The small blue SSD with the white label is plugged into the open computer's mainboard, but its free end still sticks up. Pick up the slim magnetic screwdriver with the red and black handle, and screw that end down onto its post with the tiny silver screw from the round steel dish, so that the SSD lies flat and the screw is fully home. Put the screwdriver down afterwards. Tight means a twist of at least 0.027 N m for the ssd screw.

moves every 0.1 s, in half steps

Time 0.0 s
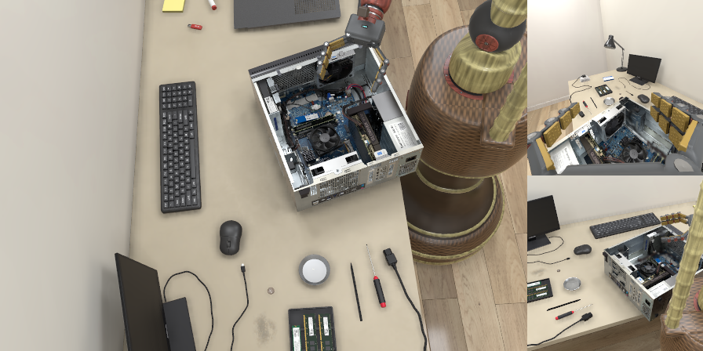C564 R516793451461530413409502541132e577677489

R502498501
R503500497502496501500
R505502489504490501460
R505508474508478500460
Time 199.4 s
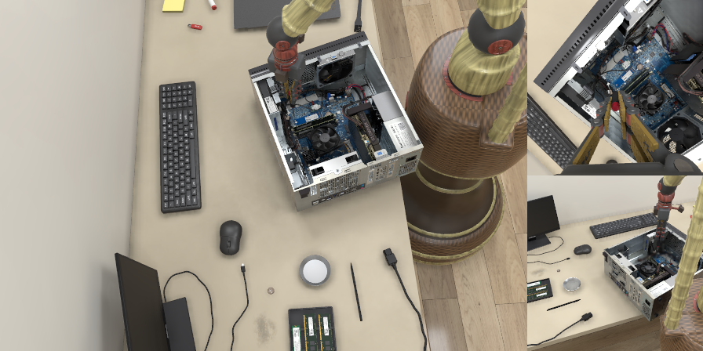C564 R478832472500600501588501453014e550686470

R508506502498558499500
R508506502498542499500
R506506502499522498500
R506506502499508498500
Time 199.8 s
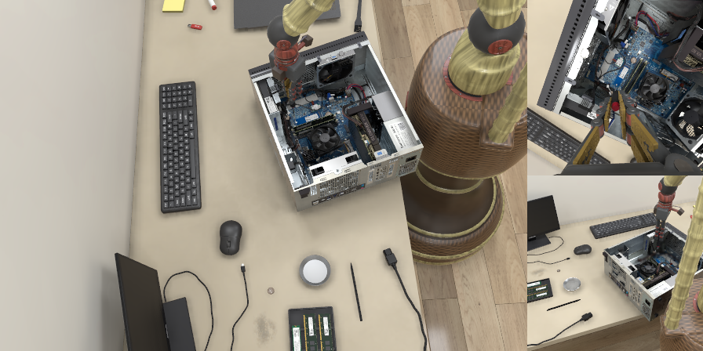C564 R478832472499600500574501433014e550686470

hold
hold
R506502502
R504496501
R503480503501502498500
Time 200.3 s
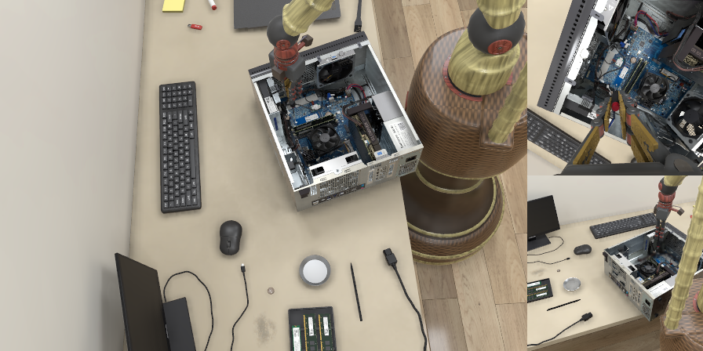C564 R478832472499600500574501433014e550686470

R501458502501506498500
R501432502498522499500
R501418502500540500500
R501412502500562500500
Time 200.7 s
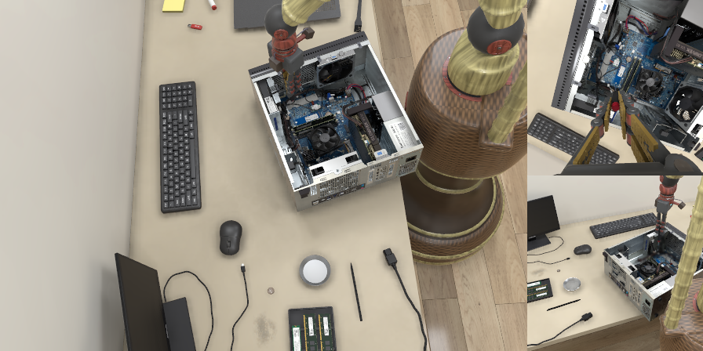C564 R478820472500600500563500422014e557681470

R502412499501580498500
R509414490501588498500
R517412478500586500500
R527410464500584500500
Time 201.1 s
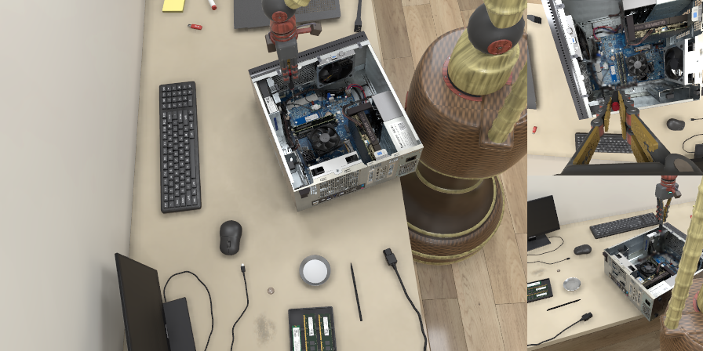C564 R480803470500600500509500400014e567674469

R535410452500582500500
R538422440500576500500
R541438431502568501500
R546462420503554503500
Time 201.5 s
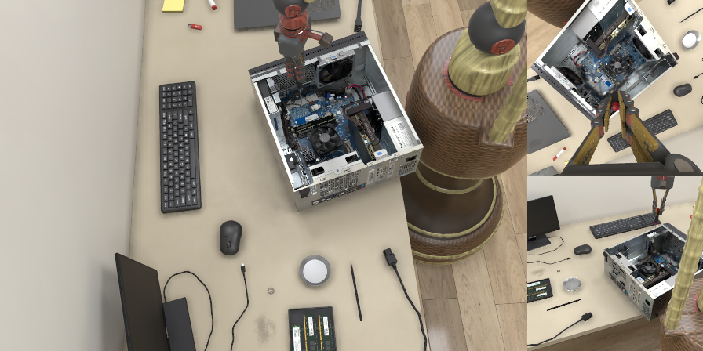C564 R487787458499600501456501410014e580669466

R553482411505542504500
R557496404505534504500
R557500402505532506500
R556502402505532506500
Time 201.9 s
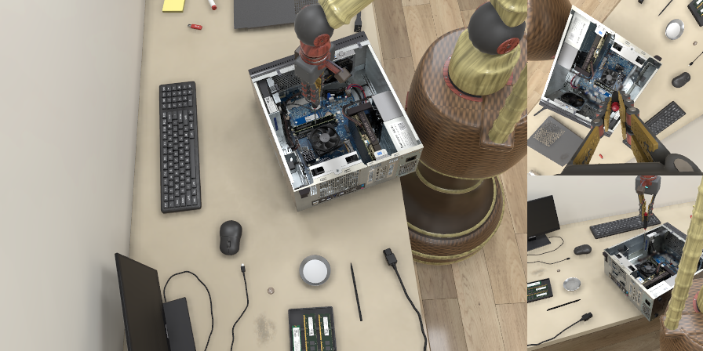C564 R498785438497600507433503426014e588667462

R555502403505532506500
R555500403507530504500
R556500402507530504500
R556502400505532506500
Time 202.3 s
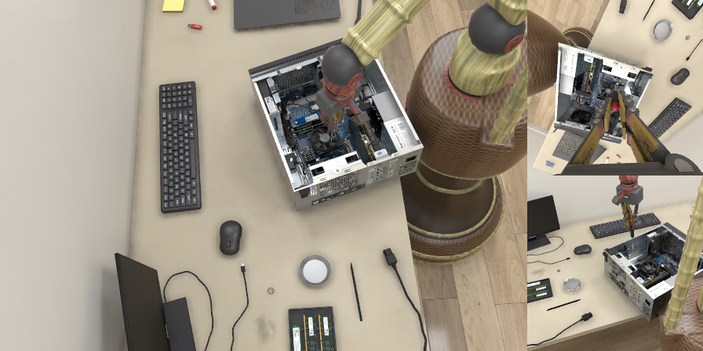C564 R508786417495599514418504443014e590667457

R556502400505532506500
R556502402505530506500
R556502402507530504500
R556504402507532504500
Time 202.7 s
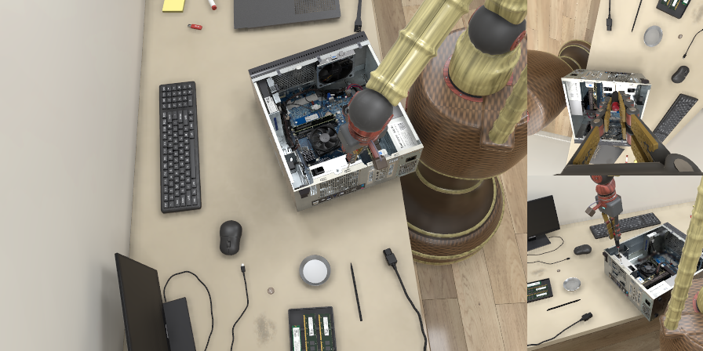C564 R519786396494598520407502463014e588669448

R553506403505530504500
R545518409507526504500
R535536416511520505500
R521562427515512504500
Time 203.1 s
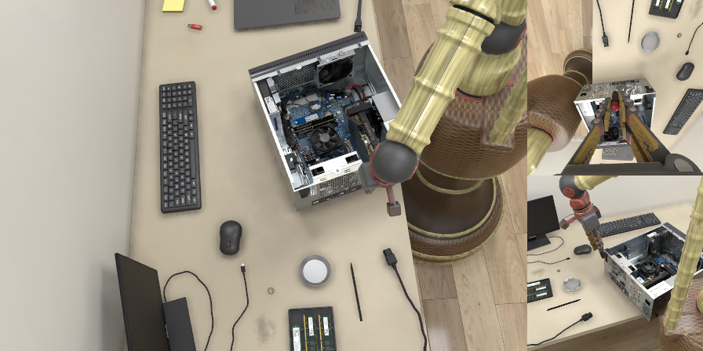C564 R528790377495596528402501481014e584674433

R513582435517504505500
R506592442517500505500
R503594445517500505500
R503594447517498505500
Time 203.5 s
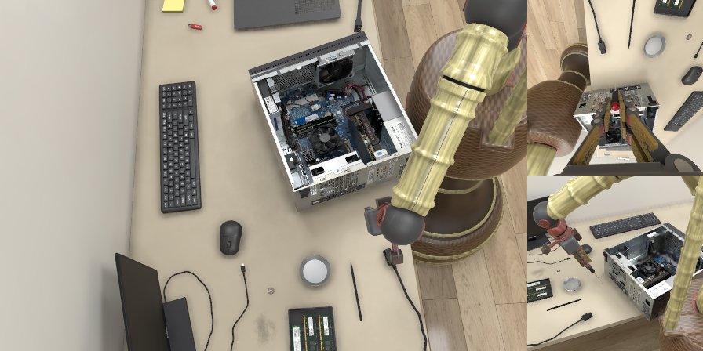C564 R529809363493591541401500483014e577688411

R503596445518498503500
R503594447518498503500
R502590451517500505500
R502576465512500503500
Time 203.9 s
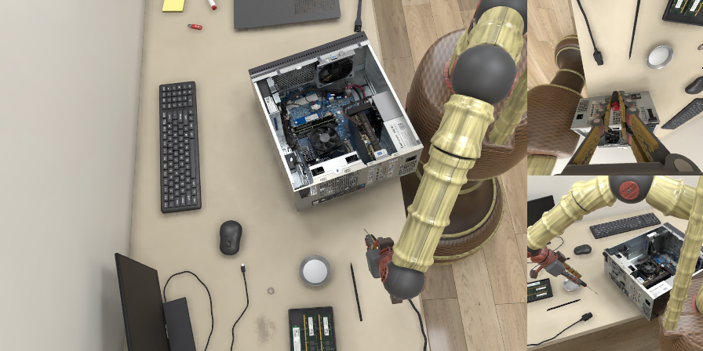C564 R529829352491584554401500483014e572708391

R504564480506498502500
R502550492
R503544497498500501500
R503542488490500499500
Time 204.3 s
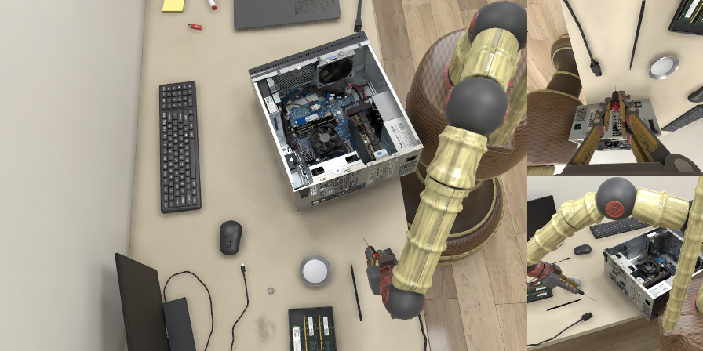C564 R529841348490582556402500483014e571718385

R505544476482500497500
R506544464473500494500
R507552460464500494500
R508556467460500493500
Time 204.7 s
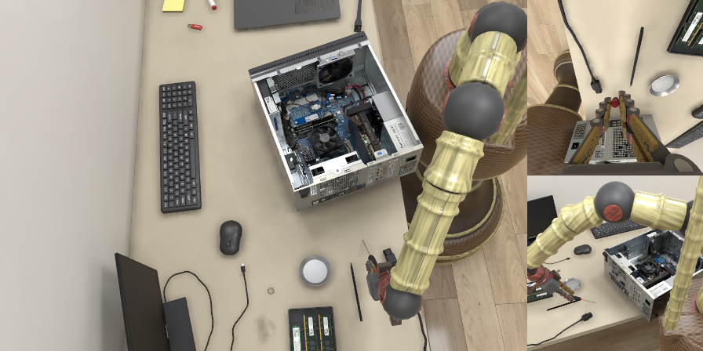C564 R530850341493590544402500483016e570720384

R506554471460500493500
R507554475460500493500
R508554479462500493500
R506550487466500494500
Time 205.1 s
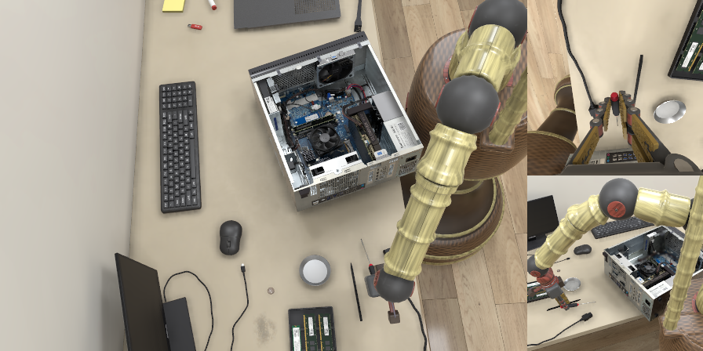C564 R531862336497598520402500483016e568720388

R504546493473500494500
R504538495476500495500
R503532497480500496500
R502522501484500497500
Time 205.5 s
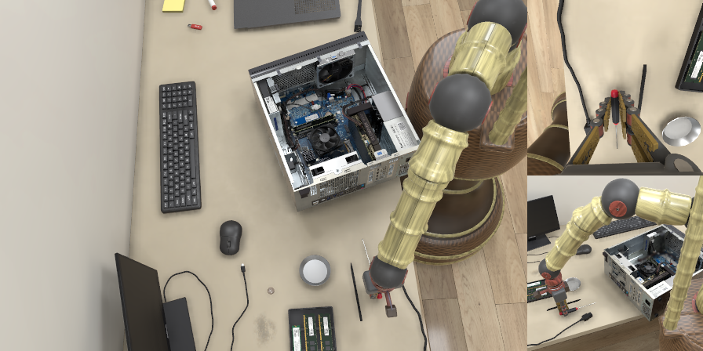C564 R531871334500600505402500482015e565721390

R502514501488502499500
hold
hold
hold
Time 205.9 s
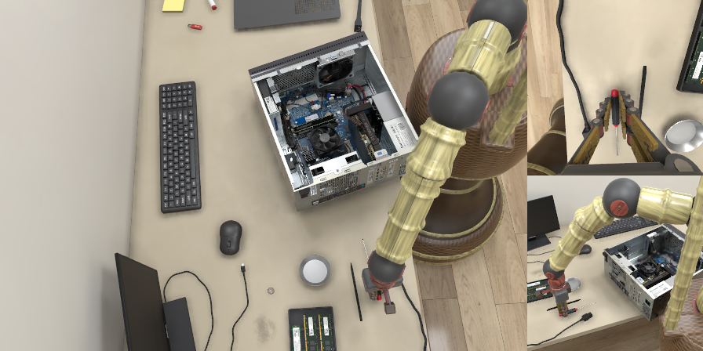C564 R531872334500600501401500483015e565722390

R503504503498498499525
R503502503
R503500503
R503498503
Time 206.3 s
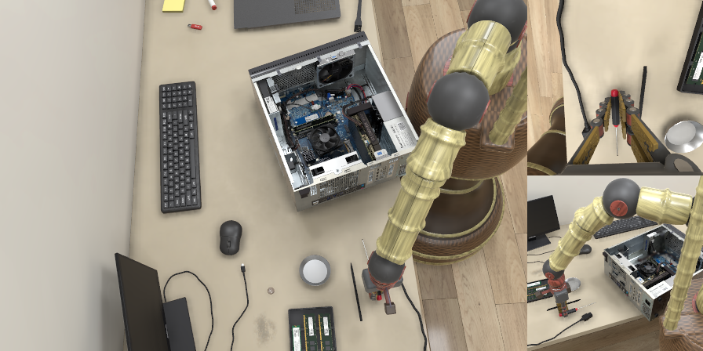C564 R531872334500600501402500482014e565722390

hold
R501494502
hold
hold
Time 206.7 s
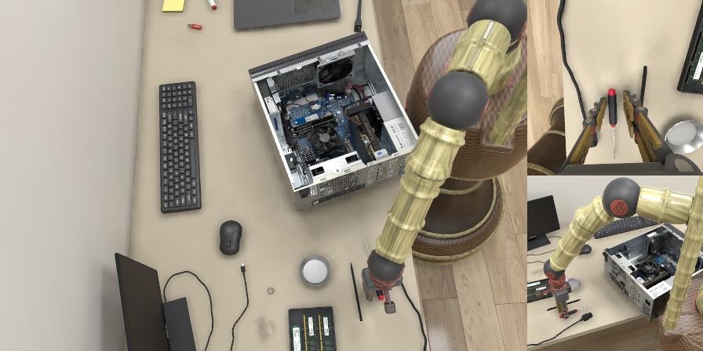C564 R531872334500600500402500482038e565721391

R504486501
R504474501
R503452503
R504434507
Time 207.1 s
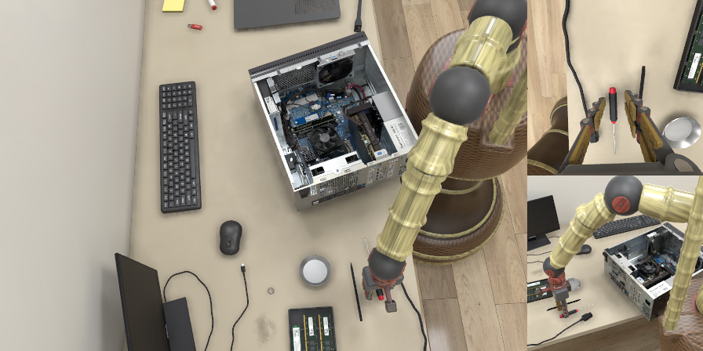C564 R531868334500600500402500482040e566718393

R507414512
R513402518
R516396523
R516400523
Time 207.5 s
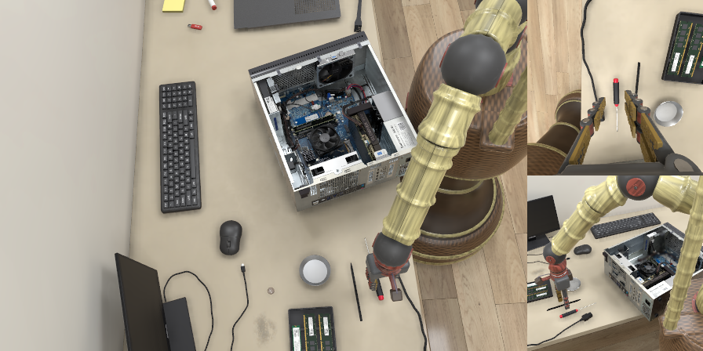C564 R533849338500600499402500482040e570704401

R513420520
R511446513
R506474508
R503490503
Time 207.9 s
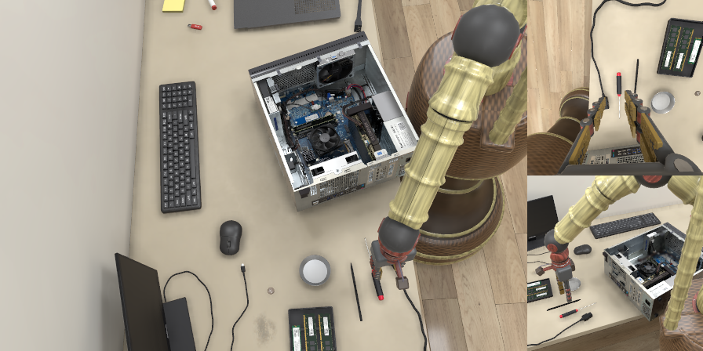C564 R535837341500600500402500482040e574696407

hold
hold
hold
hold
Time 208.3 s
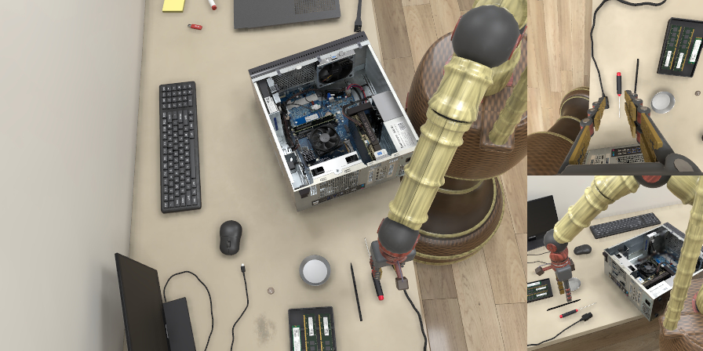C564 R535837340500600500402500482040e574696407

hold
hold
hold
hold
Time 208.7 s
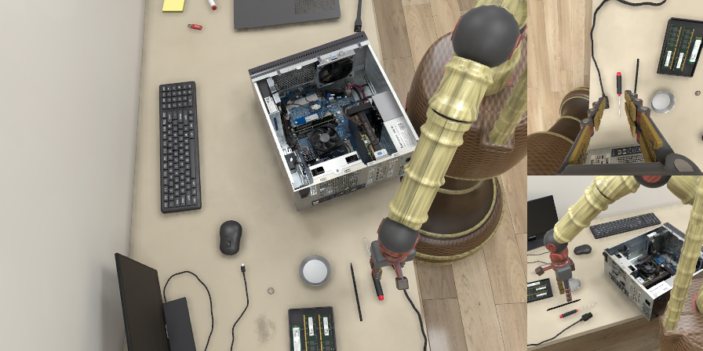C564 R535837340500600500402500482040e574696407

hold
hold
hold
hold
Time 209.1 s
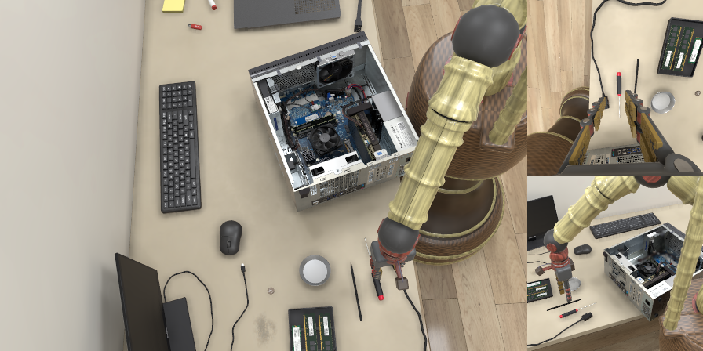C564 R535837340500600500402500482040e574696407

done
